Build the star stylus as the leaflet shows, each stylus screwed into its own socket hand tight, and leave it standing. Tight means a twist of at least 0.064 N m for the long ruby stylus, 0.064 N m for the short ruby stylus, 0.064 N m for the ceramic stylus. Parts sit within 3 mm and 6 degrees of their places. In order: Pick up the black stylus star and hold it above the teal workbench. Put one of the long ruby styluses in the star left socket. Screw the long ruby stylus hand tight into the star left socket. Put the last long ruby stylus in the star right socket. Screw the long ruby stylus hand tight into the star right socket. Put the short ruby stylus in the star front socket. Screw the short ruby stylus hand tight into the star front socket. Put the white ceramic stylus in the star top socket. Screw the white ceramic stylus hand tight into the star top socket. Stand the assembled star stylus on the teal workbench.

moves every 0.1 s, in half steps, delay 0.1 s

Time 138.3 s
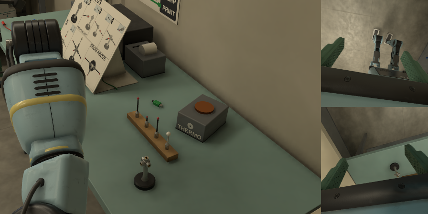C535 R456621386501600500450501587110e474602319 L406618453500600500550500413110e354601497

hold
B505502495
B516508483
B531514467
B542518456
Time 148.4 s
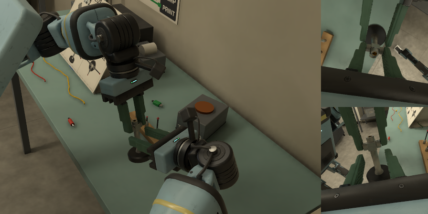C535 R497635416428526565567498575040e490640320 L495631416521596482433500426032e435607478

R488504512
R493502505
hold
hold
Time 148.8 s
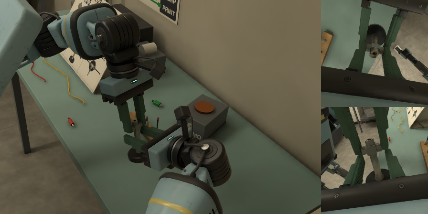C535 R494636418428526565567499575040e490641321 L495631416521596482433500426032e435607478

R502500499500502500460
hold
R500500500
hold
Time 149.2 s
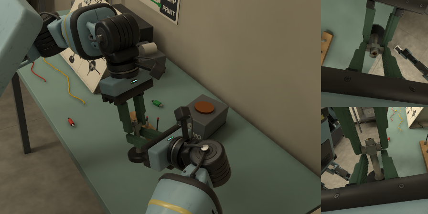C535 R494636418429526565567499574013e490641320 L495631416521596482433500426032e435607478

hold
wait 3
L500500500500500500520
hold
hold
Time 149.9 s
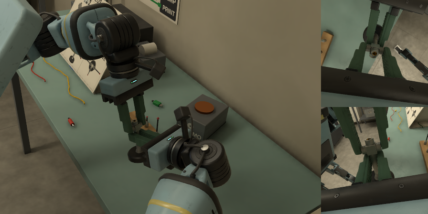C535 R494636418429526565567499574012e490641320 L495631416521596482433500426035e435607478

hold
L498492501
L495476504
L490460513498496501500
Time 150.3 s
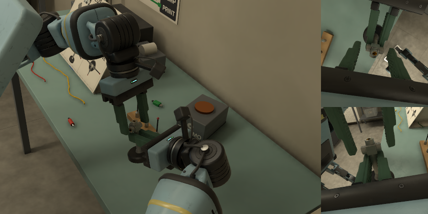C535 R494636418429526565567499574012e490641320 L495630416520596482433500426052e435607478

L487446525497488503500
L487456547495468509478e478470514
L493488570493444514500
R501498502505498496500 L497518589490424517500
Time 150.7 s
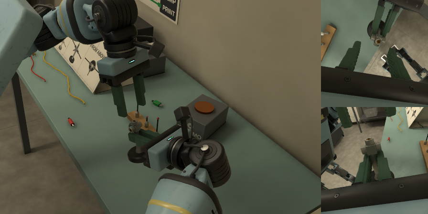C535 R494636418429526565567498574012e490641320 L493621422520596482442497419050e432602479

R502496504512494486500e500492504 L499536598489414520500
R502492504524488470500 L499544605491408519500
R502488504538480451500 L497546606491408519500
R504486505548474440500 L498544603493408518500
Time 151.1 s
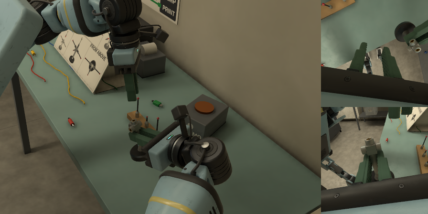C535 R495635419429528565563484576012e490640321 L493627442516598486502486401030e426604491

R507484506553470436500 L500542602494406518500e473512538
R505482507556466432500 L499544605494404516500e472508536
R505482507555466431500 L498542603495406513500
R505482507554464433500e499484522 L498544601497406514500
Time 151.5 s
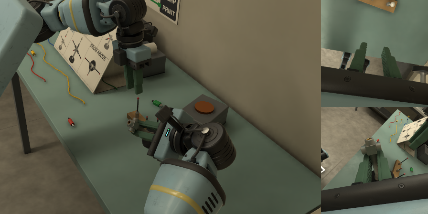C535 R496632420431537562526433569012e491639327 L493637465511599490567486427030e420607500

R505484507549464437500 L499548598499404513500
R504488505541468450500 L499556590500402511500
R503492503528476464500 L500564581500400511500
R503496501515488480500 L500568570502402510500
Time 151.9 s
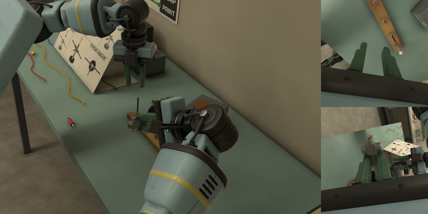C535 R497629421433545559475412540012e490636332 L493647486506600495599494490030e416612506

R500496500508496492500 L499568564503404507500
L498560551504416505500e498516510
L499542538503440503500e500508504
L499522522503466503500
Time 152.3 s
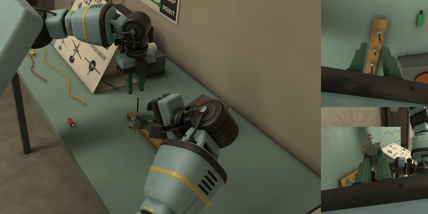C535 R497629422434547559465412532012e490636333 L493662499501600499583500557030e416617509

hold
L500502500500498500500
L500500500
hold
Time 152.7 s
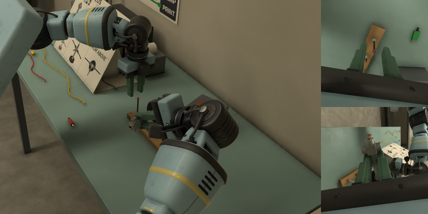C535 R497629421434547559466412532012e490636333 L493665502500600500573500568030e416618509

L502502499
L508506492
R500500500502500499500 L511522491
L511544491
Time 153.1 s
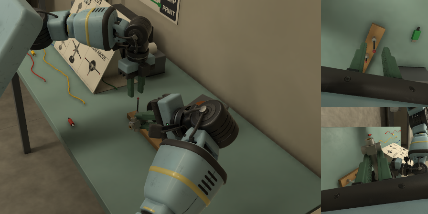C535 R497629422434547559466412532012e490636333 L493665502500600500573500568030e417618508

L508560494
L505566496
R500498500 L502560499
L500548500
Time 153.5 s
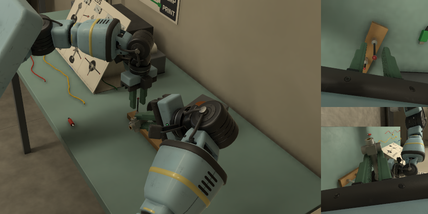C535 R497629422434547559465412531012e490636333 L495677500500600500573500568030e418623508

L499532498
L499520498
L498510501
hold
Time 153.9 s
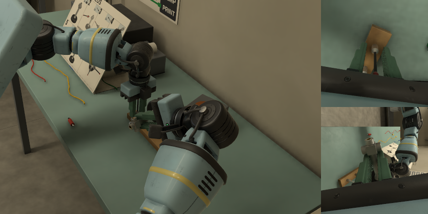C535 R497629422434547559465412531012e490636333 L495685500500600500573500568030e419627509

hold
hold
L501500502500500500489
L501500502500500500479
hold
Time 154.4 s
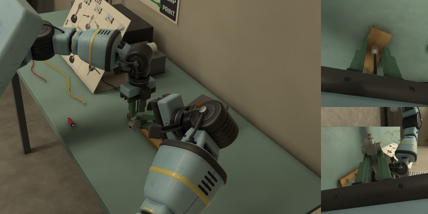C535 R497629422434547559465412531012e490636333 L495685501500600500573500568029e418627509

L500500500
hold
hold
L500494500
L500484500
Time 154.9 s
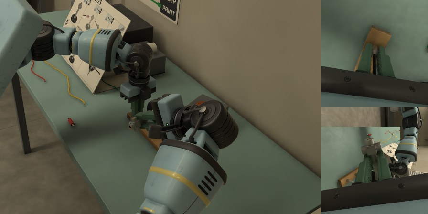C535 R497629422434547559465412531012e490636333 L495685501500600500573500568012e418627509

L500460500
L500438500500498500500
L501416497500494500500e499456487
L501402493499488498500
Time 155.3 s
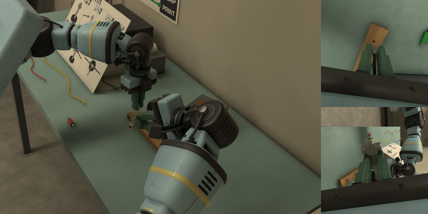C535 R497629422434547559465412531012e490636333 L495675501500600500572500569012e418624509

L500394485497472497500
L499396478493456494500
L499398472491442493500
L497398468489436494500
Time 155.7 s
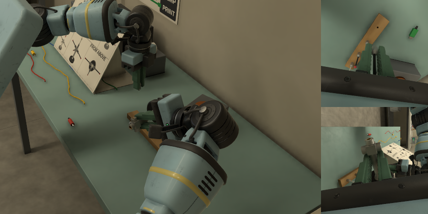C535 R497629422434547559465412531012e490636333 L495653497504600497553501585012e418614506

L499398468487434495500
L500398465487434495500
L497412453486434497500
L496426439484434498500e491456478
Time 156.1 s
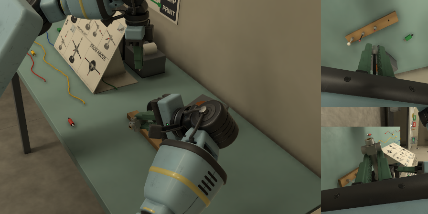C535 R497629422434547559465412531012e490636333 L495631489510599491506509599012e417604501

L494448420484434498500
L491462404482434499500
L490472395480434500500
L491474393478434501500
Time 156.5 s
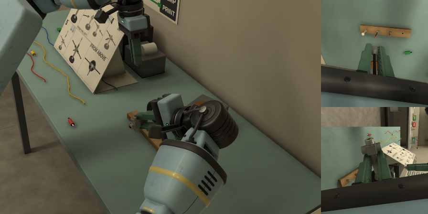C535 R497629422434547559465412531012e490636333 L493620471517597485459521589012e415596498

L490476391477434501500e508494488
L490474391476436504500e519510488
L491474393474436505500e523506482
L491476393474436505500e522500475
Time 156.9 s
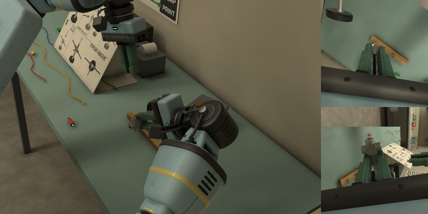C535 R497629422434547559465412531012e490636333 L491615448524595479422531555012e416594495

L491476393472438506500e525500472
L492480399473440507500e523498468
L498494418475446507500
L504512437479456507500
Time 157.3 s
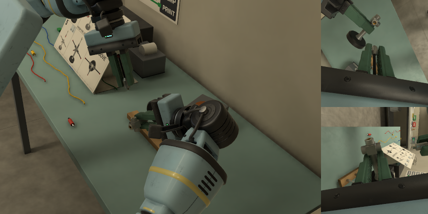C535 R497629422434547559465412531012e490636333 L489610426530592473406533508012e421594488

L511526460483466505500
L514536477485474504500
L512534488490482502500
L508522494494488502500
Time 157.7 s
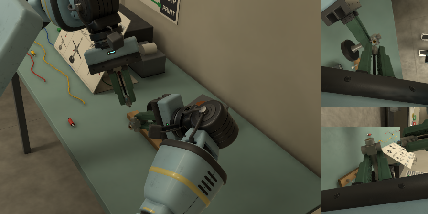C535 R497629422434547559465412531012e490636333 L491616418533589470406529482012e423594486

L503510497
hold
L500500500
hold
L500500500
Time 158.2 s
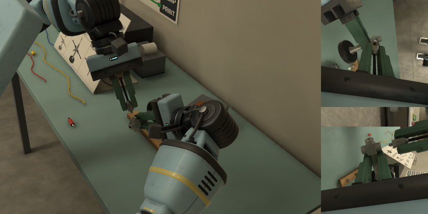C535 R497629422434547559465412531012e490636333 L492618417534589470407528478012e423595487

L502504499495500498500
L502508499492502497500
L502508499
L504506498
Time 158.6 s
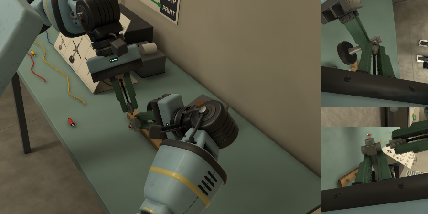C535 R497629422434547559465412531012e490636333 L492619417535588467407528478012e423597488

L503508497
L503508497
L503508497
L503510497498496501500
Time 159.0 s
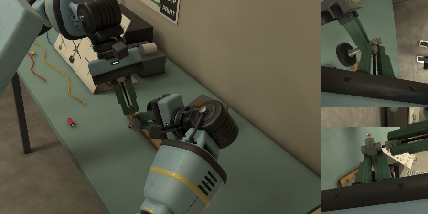C535 R497629422434547559465412531012e490636333 L493621416535588467407528478012e424597488

L504506498491478508500
L503502501486468513500
L502502499505512496500
L500502500529570472500
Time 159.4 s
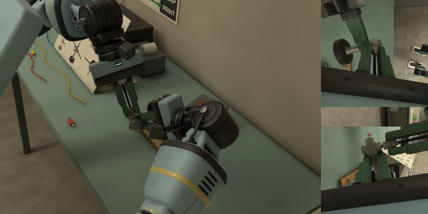C535 R497629421434547559465412531012e490636333 L494622416535588466409522465012e424597488

L499502498541600463500
L500502500544606460500
R500498500500500500500 L500502500544606460500
L500502500544606460500
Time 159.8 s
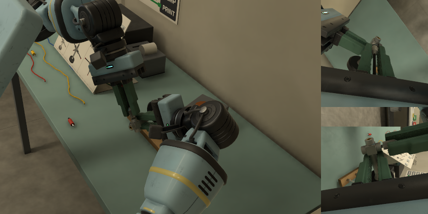C535 R497629422434547559465412531012e490636333 L493622416535588467421546540012e426601488

L500502500544606460500e507512501
L500502500544604460500
L500502500544606460500
L500502500544604461500
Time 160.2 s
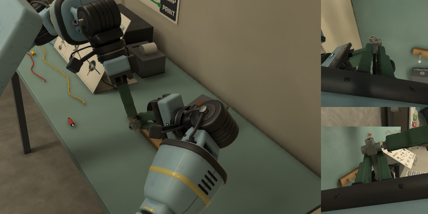C535 R497629422434547559465412531012e490636333 L493622416535588467491538592012e428604489

L500502500544604461500
L500502500543604462500
L500502500542606460500
L501502502544606460500
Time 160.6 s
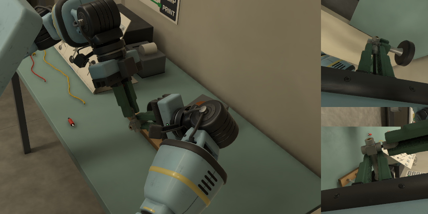C535 R497629422434547559465412531012e490636333 L493622416536587467567501574012e430607489

L501502502543602462500
L502502499543600462500
L502502499543600462500
L502500499541600463500e502504499
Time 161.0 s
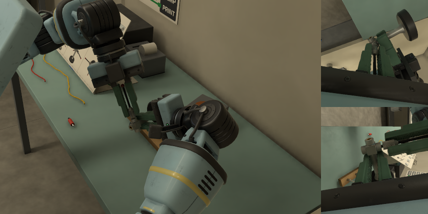C535 R497629422435547559465412531012e490636333 L494622417536587467593463503012e431611488

L503500501541600463500
L503500501541598463500
L502502499541598463500
L502500499542600460500
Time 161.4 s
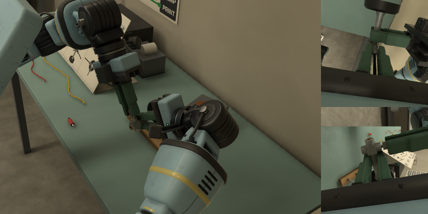C535 R497629422435547559465412532012e490636333 L494622417535587466546452425012e432613488

L500500500542600460500
L500498500541600463500
L500496500541600463500
L500494500542600460500
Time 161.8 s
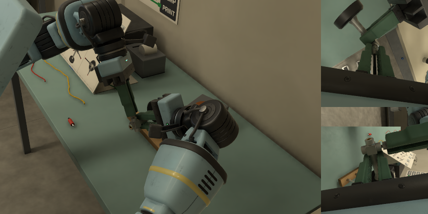C535 R497629422434547559465412531012e490636333 L494622416535587466478472407012e433614487

L498494501534580468500
L498494501517542484500
L498496501
hold
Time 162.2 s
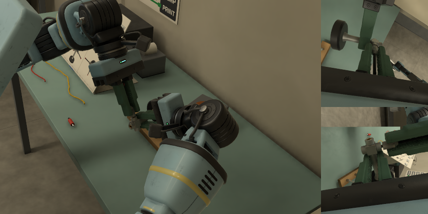C535 R497628422434546559466411531012e490636333 L494621416535587466434497425012e434615486

hold
L498496501483458516514
L498496501468416531509
L498498501461402536500e492488506
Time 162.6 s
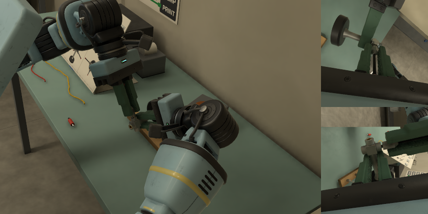C535 R497629422434547559465412532012e490636333 L493621417535587466452485413022e434615487

L500502500459400537500
L499502503459400537500
L500500500459400537500
L500500500459400537500
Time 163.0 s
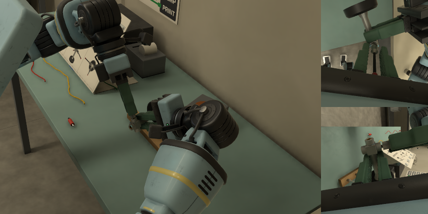C535 R497629422434547559465412531012e490636333 L493621417535587467529456415021e433613487

L499500498457400538500
L498500501457398538500e493486503
L498500501458398540500
L500500500458396540500
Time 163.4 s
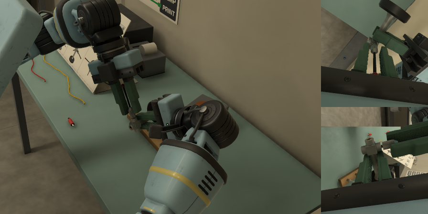C535 R497629422434547559465412531012e490636333 L493621417536587467587456476021e432611488

L500500500457396538500
L500500500457396538500
L500500500456394539500e489484505
L500500500456396539500
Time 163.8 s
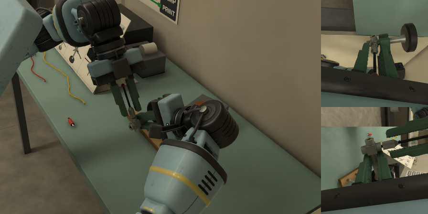C535 R497629422434547559465412531012e490636333 L493621417535587467582488556021e430609488

L498500501458396540500
L500500500456396540500
L500498500456396539500
L500500500458394540500
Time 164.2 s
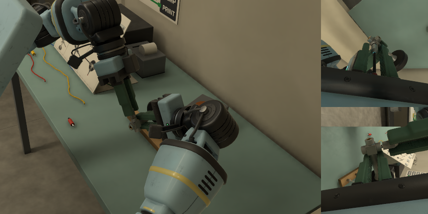C535 R497629422434547559465412531012e490636333 L493621417535587466516530594021e428606489

L500500500458394540500e488478498
L500500500457396538500
L498500501456394539500
L499500503456394540500
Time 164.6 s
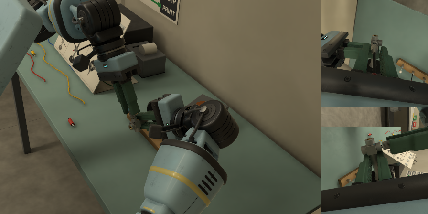C535 R497629422434547559465412531012e490636333 L493621417536587467438549561021e426602489

L500500500456396540500
L500498500457396538500e486478497
L500498500457396538488
L498500501480450519500
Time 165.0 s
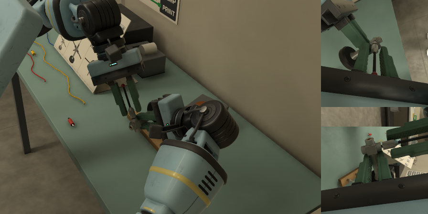C535 R497629422434547559465412531012e490636333 L493621417536587467407532482019e424598489

L500500500514534487500
L500502500536588467500
R500498500 L502502499543604462500
L500502500544606461500
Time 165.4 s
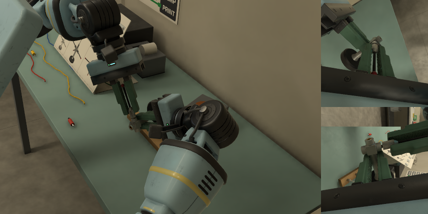C535 R497629422434547559465412531012e490636333 L493621417536587467410541512012e424599489

L499502498542606460500
L499502498542604460500e507512501
L500502500544606460500
L500502500544604461500
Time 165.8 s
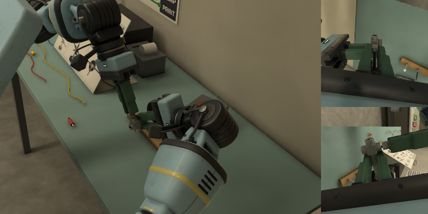C535 R497629422434547559465412531012e490636333 L493621417535587466462546580012e426603489

L500502500544606461500
L500502500543604462500
L500502500544606460500
L500502500544606460500
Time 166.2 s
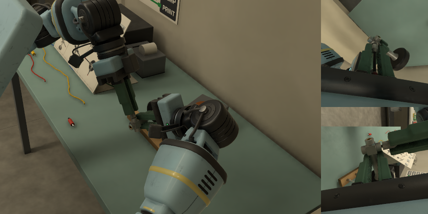C535 R497629422435547559465412531012e490636333 L493621417535587466543517589012e429606489

L499502498544604461500
L502502499543604462500
L502502499543604462500
L500502500542604460500e504508500
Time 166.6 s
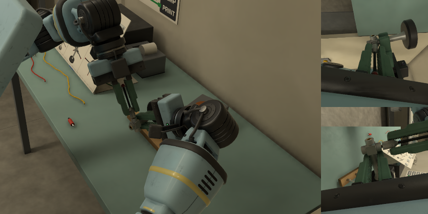C535 R497629422435547559465412531012e490636333 L493621417535587467592475530012e431609488

L500502500544606460500
L500502500544606460500
L502504499544604461500
L502502499544604461500
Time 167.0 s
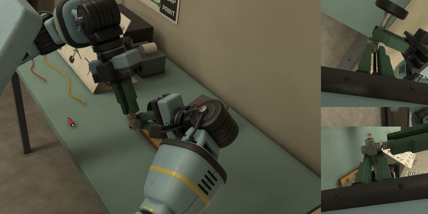C535 R497629422435547559465412531012e490636333 L493621417535587466571452449012e432611488

L502502499542604460500
L500502500542604460500
L500502500543602462500
L502502499543600462500
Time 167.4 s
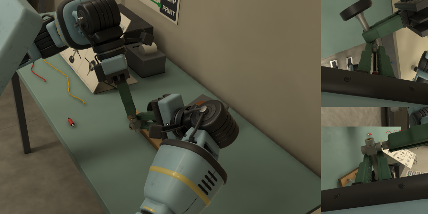C535 R497629422434547559465412531012e490636333 L493621417535587466487469406012e433614487

L502502499541598463500
L502502499525562476514
L502502499493486505509
L500502500469424529500e494488502
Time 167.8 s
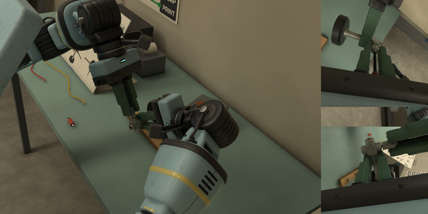C535 R497629422434547559465412531012e490636333 L493621417535587466445490417023e434615487

L500498500461402536500
L498498501459398537500
L499500498457398538500
L500500500456396539500
